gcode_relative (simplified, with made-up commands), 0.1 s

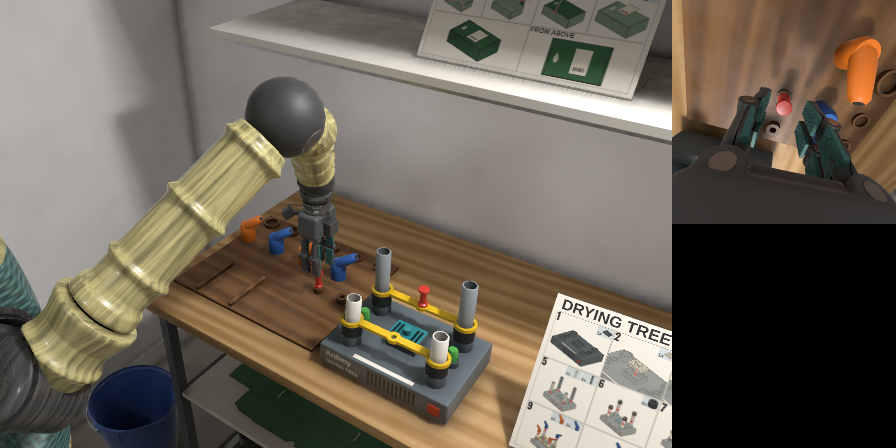R 781 -208 99, 0 0 -100, 100 0 0, 44. Camera -210 -933 988, 70 47 -54, 56 -83 0

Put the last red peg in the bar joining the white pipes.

G91 G1 X0.0 Y-0.1 Z-7.4
